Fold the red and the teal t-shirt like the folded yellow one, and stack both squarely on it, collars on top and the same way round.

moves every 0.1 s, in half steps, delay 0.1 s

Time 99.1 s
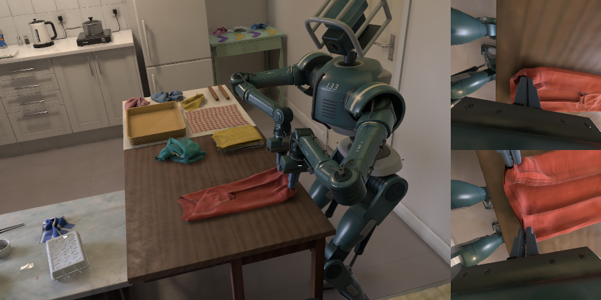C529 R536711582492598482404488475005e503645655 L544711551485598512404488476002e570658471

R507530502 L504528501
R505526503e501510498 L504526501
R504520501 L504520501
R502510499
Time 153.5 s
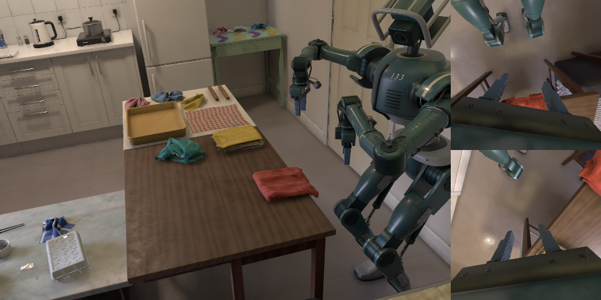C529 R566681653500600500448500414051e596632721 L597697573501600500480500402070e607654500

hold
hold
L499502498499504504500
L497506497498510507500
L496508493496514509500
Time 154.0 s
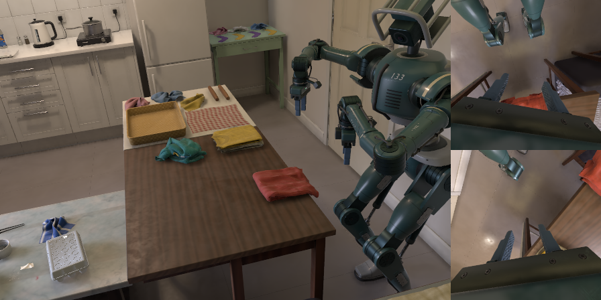C529 R566681653500600500448500414051e596632721 L598697573499600500478500402070e607654499

L496508493495516512503
L494510493495516514500
L494512493494518516500
L493512491494520516500
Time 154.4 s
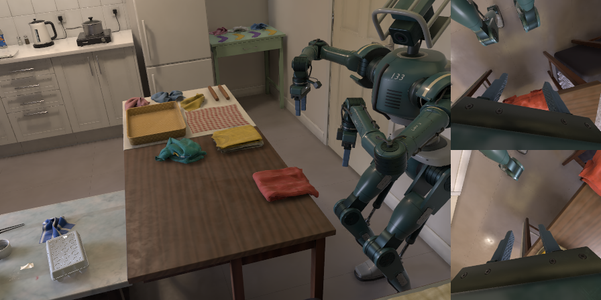C529 R566681653500600500448500414051e596632721 L596699572490599497467494406073e607653499

L493512491494522516500
L493514491495522518500
L492514492493524519503
L492514492491526519500
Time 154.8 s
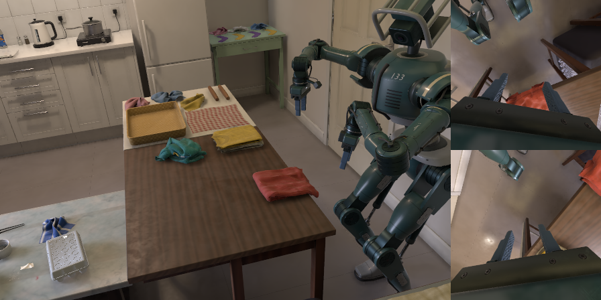C529 R566681653500600500448500414051e596632721 L595702570476597496454485413073e609653497

L490514492491526521503
L490516492494526522500
L490516492494528522500
L490516492491528521500
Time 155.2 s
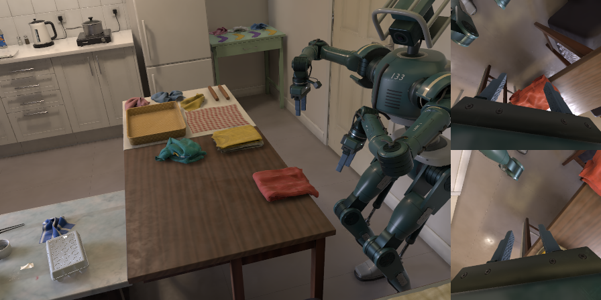C529 R566681653500600500448500414051e596632721 L593705568461592496441472424078e611653495

L488516493489528522500
L488518495490526524500
L491516496488522524503
L489516497482520526500e489506513
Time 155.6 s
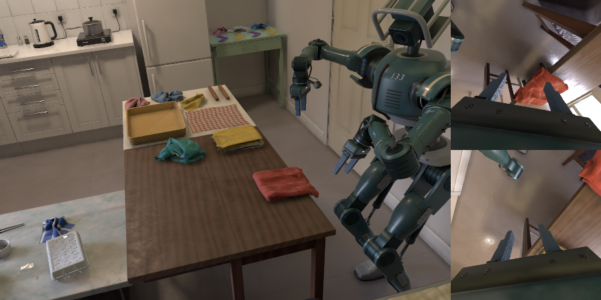C529 R566681653500600500448500414051e596632721 L590709567445584499434456440078e612654493

L487516497480516524504e481504522
L487516497480514524500
L489516497480514524500
L489516499480514524500
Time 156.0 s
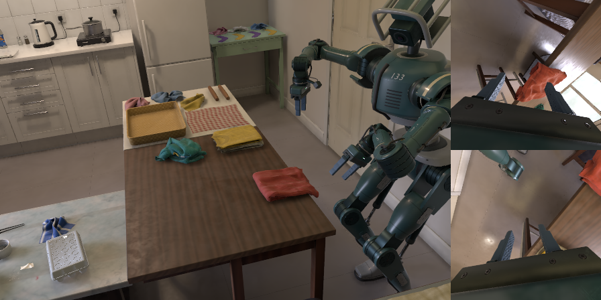C529 R566681653500600500448500414051e596632722 L588712566431572495437436455083e609656498

L487514499481512522500
L487512499483512521500
L487512497483512521500e497518513
L489512499484510519500e507528504
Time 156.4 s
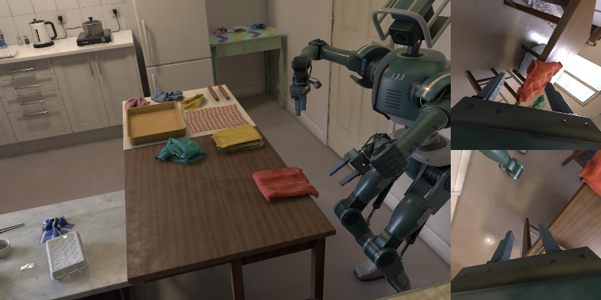C529 R566681653500600500448500414051e596632721 L585715566419559494445421471083e607660502

L490512501486510516500e515532500
L490510501486510516500e518530497
L492510500487508514503e519528495
L494508500491506511500e515522496
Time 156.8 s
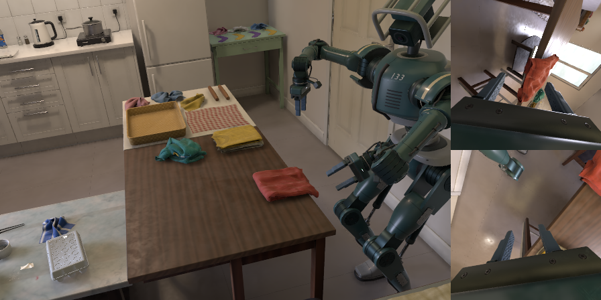C529 R566681653500600500448500414051e596631721 L583717566412547494454413484083e611666502

L494506500492506510500e512516497
L496504499496504507500
L498502501497502503500
hold
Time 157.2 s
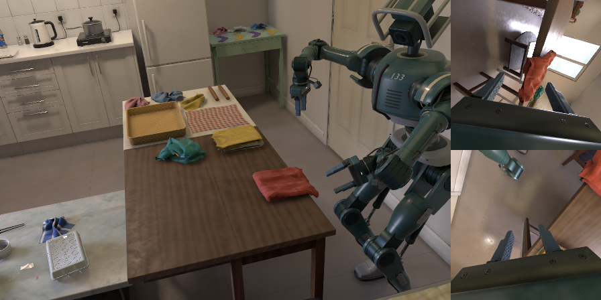C529 R566681653500600500448500414051e596632721 L582719566409541495459409489086e612668502

hold
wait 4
L499500498
hold
hold
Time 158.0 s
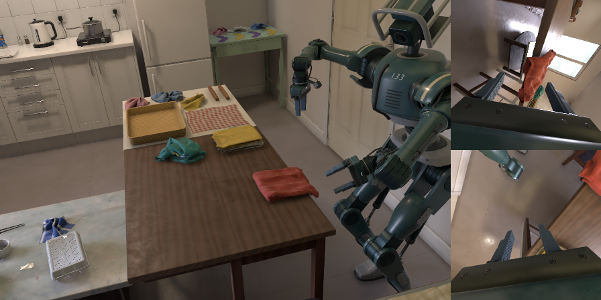C529 R566681653500600500448500414051e596632721 L582719566409541495459409490086e612668502

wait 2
R502504493498502499500
R506508484493506496500
R511514472486510494500
R514520461481514491500
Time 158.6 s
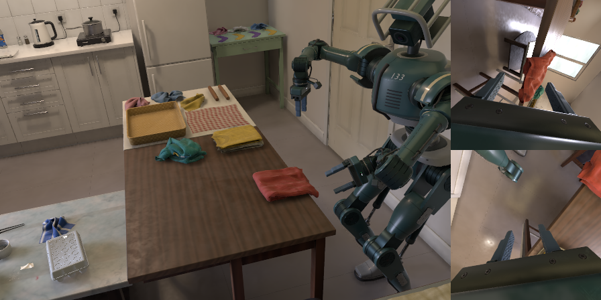C529 R567682651502600496446498416051e596632721 L582719566409541495459409490086e612668502

R519524449476520488500
R524524437471526483500
R529522430468532480500
R531520423466536474500
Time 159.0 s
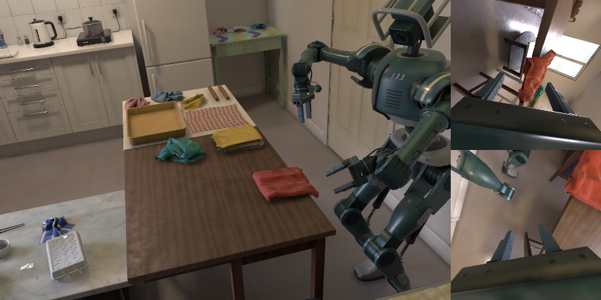C529 R572687639510597476432489427051e595635721 L582719566409541495459409490086e612668502

R534516418462542469500
R533510414461548463500
R529502415459554457500e502514501
R523498417460558451500e499512498
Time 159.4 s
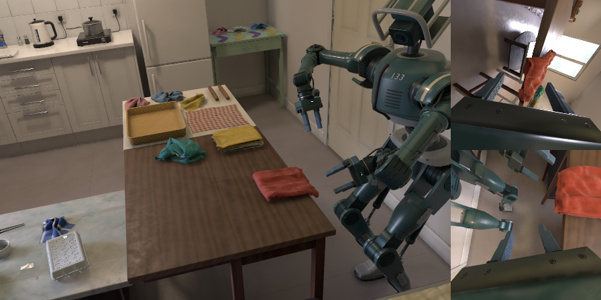C529 R578690621519582447411492456051e595639720 L582719566409541495459409490086e612668502

R514494424462562446500e502520501
R504490431464564444500e502524499
R494488439465566439500
R483490453466566437500
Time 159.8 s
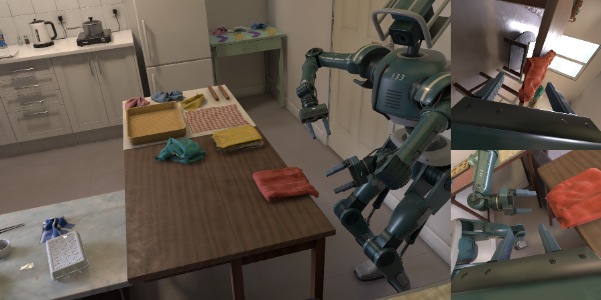C529 R581689606516556419403524498051e595643720 L582719566409541495459409490086e612668502

R474496466467568434500
R465504478472566435500
R460510490474564437500
R457518501475564440500
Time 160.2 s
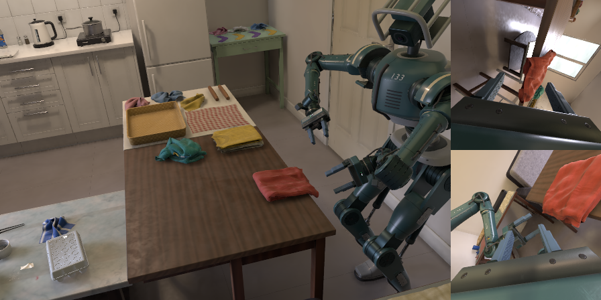C529 R575689599493534406433569529051e595648720 L582719566409541495459409490086e612668502

R460524513476562444500e508522500
R462530521480556450500e506518500
R466532528482552455500e506514500
R471534531485548461500
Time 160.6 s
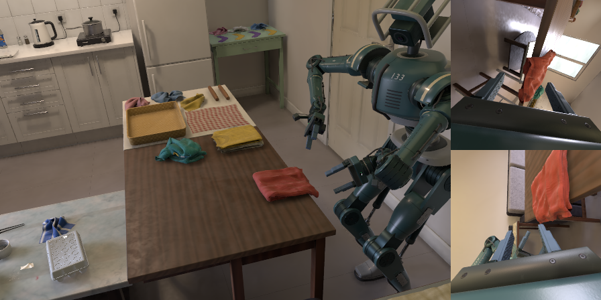C529 R566694602464527410481592535051e597652720 L582719566409541495459409490086e612668502

R477534531489542466500
R483530529490534472500
R488526526492528477500
R493520521496522485500
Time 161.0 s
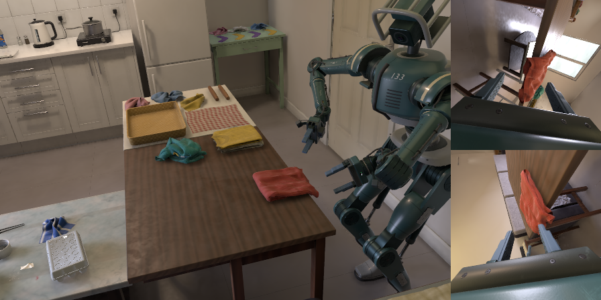C529 R562701608447530421514595527051e599654720 L582719566409541495459409490086e612668502

R495512512497512490500
R497504505499506496500
R499502502
hold
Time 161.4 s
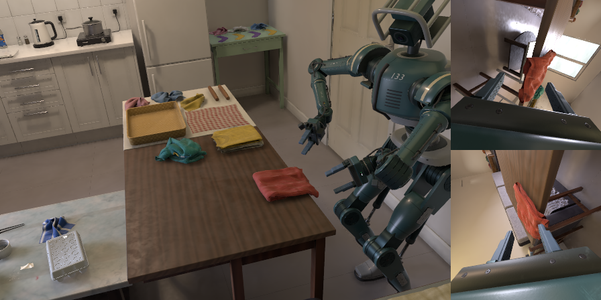C529 R561703611442532425522595524051e599655720 L582719566409541495459409490086e612668502

hold
R501500498500500500504
R506508492499506498500
R514518484501516496508e477528475
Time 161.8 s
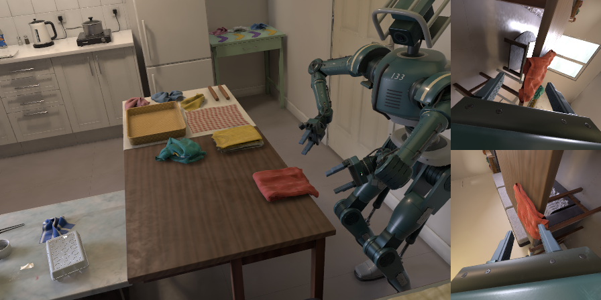C529 R561703610441532426522595524055e598656719 L582719566409541495459409490086e612668502

R521526478501524496500e469546461
R524530473502528493509
R528536472502530491500
R531538469502532491509
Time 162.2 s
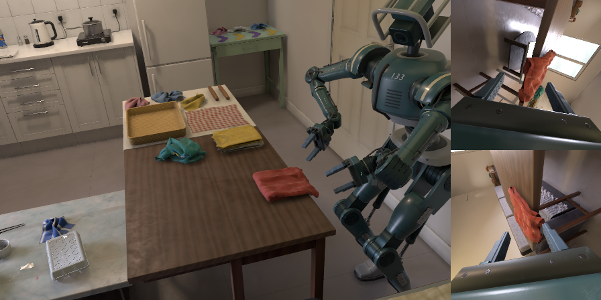C529 R566709605431535437530593520072e592669708 L582719566409541495459409490086e612668502

R529538469502534493500
R526534472502532493505
R523528477502526493500
R518522483503520495500
